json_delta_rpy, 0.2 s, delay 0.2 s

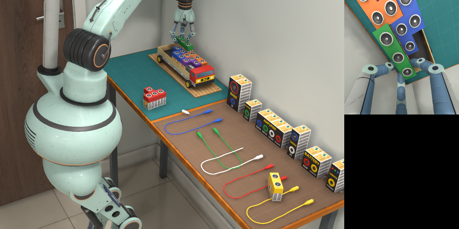R 543 309 118, -2 1 -100, -52 86 2, 27, tips 0 -18 145, 25 15 147, -16 8 145. Base. Camera -560 -1417 1104, 44 70 -56, 86 -50 4

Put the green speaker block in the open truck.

{"arm": {"position": {"x": -0.1, "y": -0.1, "z": -9.7}, "grip": 0.09}}
